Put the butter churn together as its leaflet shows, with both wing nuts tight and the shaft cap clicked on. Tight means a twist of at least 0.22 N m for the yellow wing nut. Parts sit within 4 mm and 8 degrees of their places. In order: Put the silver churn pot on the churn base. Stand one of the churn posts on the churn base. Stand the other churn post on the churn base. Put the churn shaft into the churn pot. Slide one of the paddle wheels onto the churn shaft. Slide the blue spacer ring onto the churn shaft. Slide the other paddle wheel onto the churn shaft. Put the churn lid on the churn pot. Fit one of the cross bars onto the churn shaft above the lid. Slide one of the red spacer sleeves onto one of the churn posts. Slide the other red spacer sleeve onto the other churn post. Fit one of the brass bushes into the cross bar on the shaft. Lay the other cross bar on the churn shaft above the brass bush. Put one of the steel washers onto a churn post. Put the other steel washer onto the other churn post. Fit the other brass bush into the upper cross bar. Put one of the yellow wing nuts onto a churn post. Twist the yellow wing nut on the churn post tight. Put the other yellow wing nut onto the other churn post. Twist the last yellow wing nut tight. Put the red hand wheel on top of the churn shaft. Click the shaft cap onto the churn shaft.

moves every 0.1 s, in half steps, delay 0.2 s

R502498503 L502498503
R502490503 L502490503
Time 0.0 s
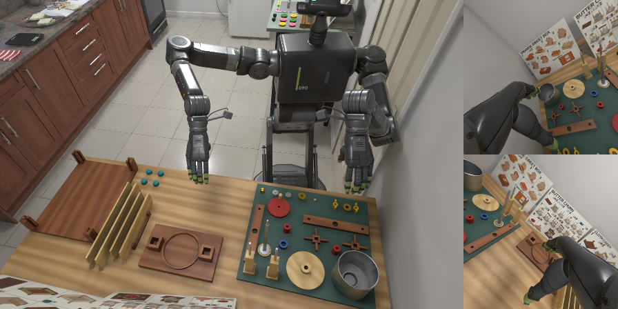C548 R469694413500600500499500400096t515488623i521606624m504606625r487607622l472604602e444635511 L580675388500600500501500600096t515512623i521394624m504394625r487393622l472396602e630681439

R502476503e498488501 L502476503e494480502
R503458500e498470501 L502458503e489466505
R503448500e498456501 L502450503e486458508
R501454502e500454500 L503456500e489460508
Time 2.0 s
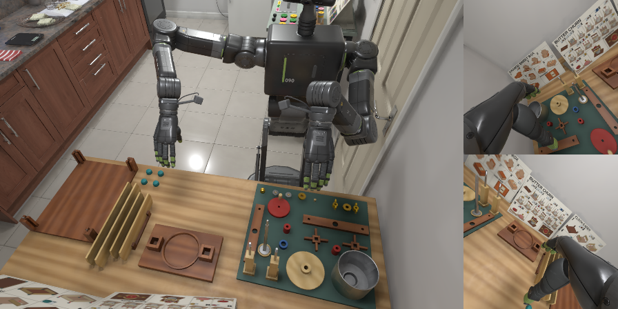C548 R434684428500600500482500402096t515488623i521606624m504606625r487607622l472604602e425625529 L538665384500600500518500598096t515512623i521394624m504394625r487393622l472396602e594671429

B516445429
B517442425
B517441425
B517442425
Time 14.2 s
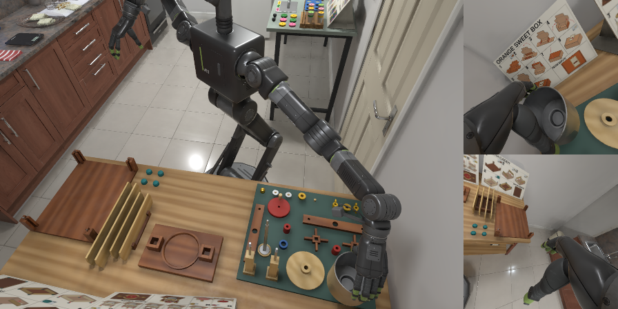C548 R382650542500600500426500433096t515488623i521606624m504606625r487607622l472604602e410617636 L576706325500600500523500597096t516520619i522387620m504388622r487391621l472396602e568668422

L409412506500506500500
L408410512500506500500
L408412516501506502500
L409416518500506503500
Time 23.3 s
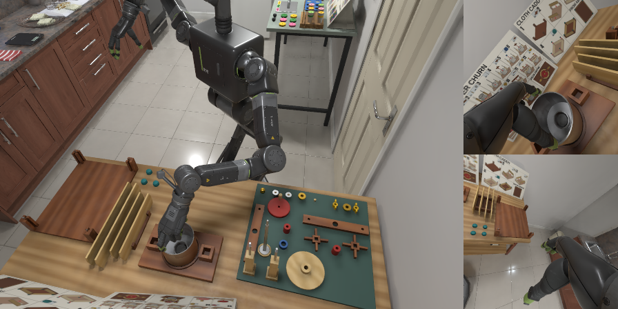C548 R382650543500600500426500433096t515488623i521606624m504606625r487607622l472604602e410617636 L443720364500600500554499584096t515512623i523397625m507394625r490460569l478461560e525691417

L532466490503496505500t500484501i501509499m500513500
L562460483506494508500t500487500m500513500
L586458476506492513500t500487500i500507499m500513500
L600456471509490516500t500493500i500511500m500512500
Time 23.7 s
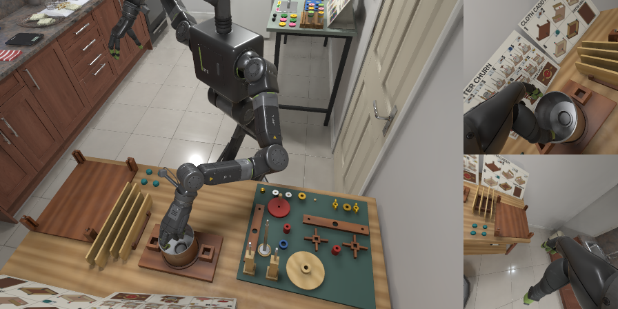C548 R382650543500600500426500433096t515488623i521606624m504606625r487607622l472604602e410617636 L448715363498600502552499585073t515495624i524408625m507407625r490460566l478461560e530689416

L606456469510488517500i500502500m500502500
L607456468510488517500t500488499i500505500m500503500r500500498l501500499
L606456469509488516500t500498500i500504500m500503500r500500499l501500500
L606456469509488516500m500505500
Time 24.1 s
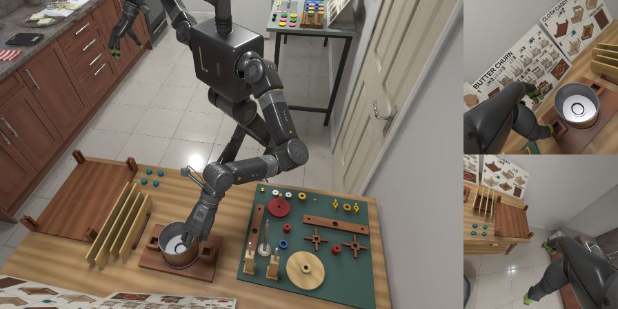C548 R382650542500600500426500433096t515488623i521606624m504606625r487607622l472604602e410617636 L468707357486599507546500589056t515486624i524414625m507416625r490460566l478461559e548683418

L607456471509486516500t500498500
L607456471507488517500t500502500i500502500r500500501
L604456470507488517500
L604458470507488517500
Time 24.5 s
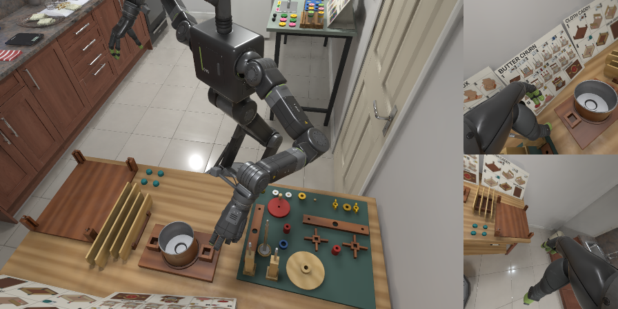C548 R382650543500600500426500433096t515488623i521606624m504606625r487607622l472604602e410617636 L489698352474596511538500593048t515483624i524420625m507420625r490460566l479461559e563676422

L606462469507488517500
L608472470506488518500
L606482469506488518500
L596494473506488515500
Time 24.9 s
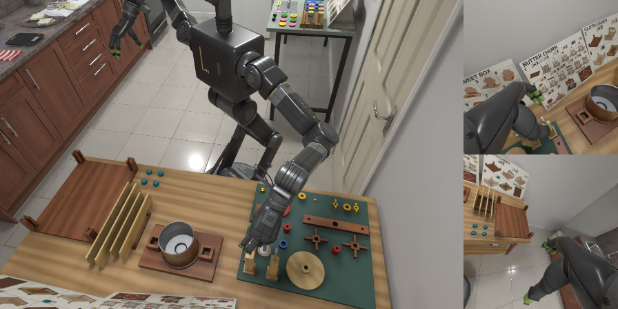C548 R382650543500600500426500433096t515488623i521606624m504606625r487607622l472604602e410617636 L510690346461591512530501595050t515486624i524421625m507421625r490460566l479461560e570676427

L577506477505490511500
L548520485503494508500
L521522492
L506512498
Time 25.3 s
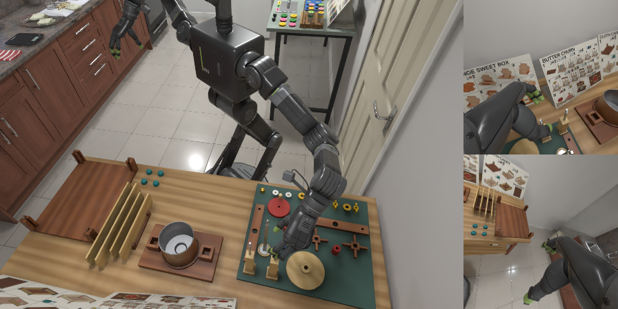C548 R383650542500600500426500433096t515488623i521606624m504606625r487607622l472604602e410617636 L526692341451587512524500597050t515486624i524421625m507421625r490460566l479461560e570679429

L500504500
hold
hold
hold
hold
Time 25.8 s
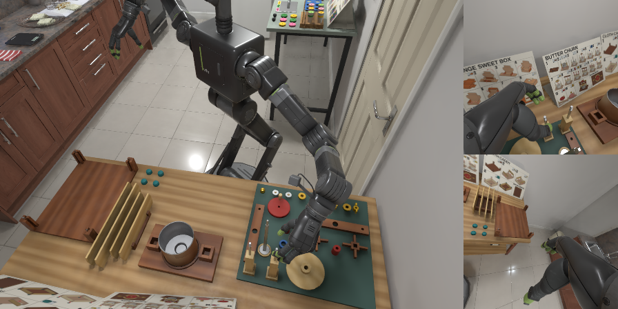C548 R382650543500600500426500433096t515488623i521606624m504606625r487607622l472604602e410617636 L527693341452587512524500597050t515486624i524421625m507421625r490460566l479461560e570680430

L494498499
L493496500
hold
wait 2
L497512500500502500500
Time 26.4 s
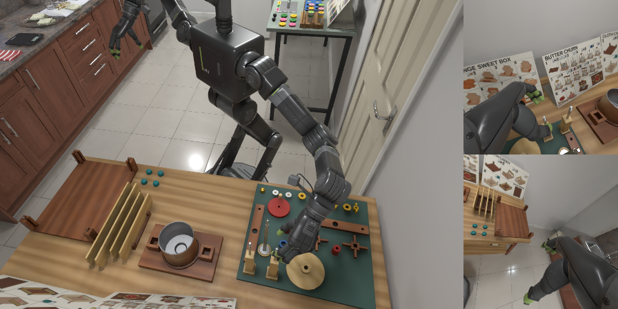C548 R382650543500600500426500433096t515488623i521606624m504606625r487607622l472604602e410617636 L526693341452587512524500597050t515486624i524421625m507421625r490460566l479461560e570680430

L497526500500504500500
L497546500
L497556500500502500500
L497566500
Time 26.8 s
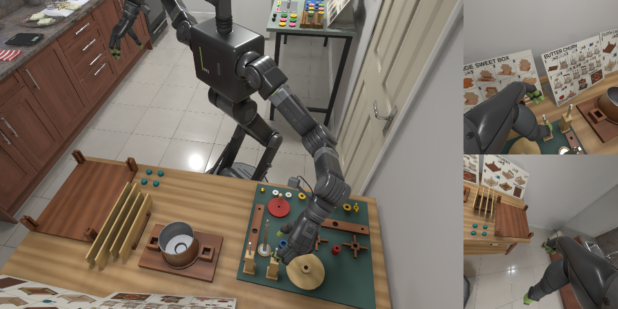C548 R382650543500600500426500433096t515488623i521606624m504606625r487607622l472604602e410617636 L526698341452587513526500597050t515486624i524421625m507421625r490460566l479461560e569682430

L497568500
L497568500
L497566500
L497568500
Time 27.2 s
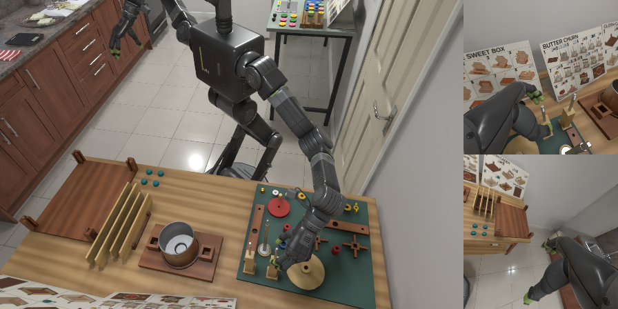C548 R382650543500600500426500433096t515488623i521606624m504606625r487607622l472604602e410617636 L526711341451586513526500597050t515486624i524421625m507421625r490460566l479461560e567688433

L497564500
L497552500
L497536500
L497518500
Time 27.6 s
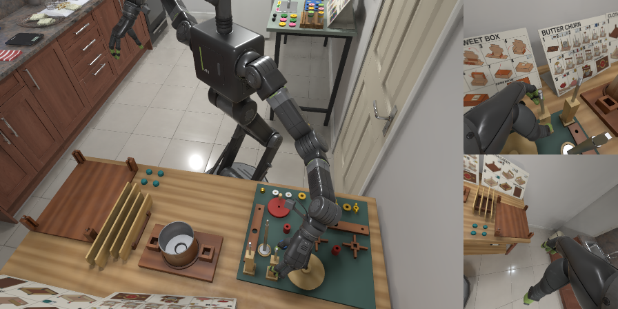C548 R382650542500600500426500433096t515488623i521606624m504606625r487607622l472604602e410617636 L526724341451586513526500597050t515486624i524421625m507421625r490460566l479461560e565692434

hold
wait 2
Lt500495500i500505500m500505500
hold
Li500505500m500505500
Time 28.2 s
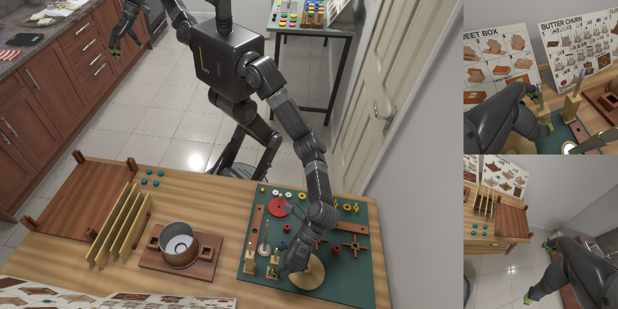C548 R382650543500600500426500433096t515488623i521606624m504606625r487607622l472604602e410617636 L526726341452587513526500597050t515486624i524421625m507421625r490460566l479461560e564693435

Lt500496500i500505500m500505500
Li500505500m500505500
Lt500497500i500505500m500505500
Lt500497500i500505500m500505500
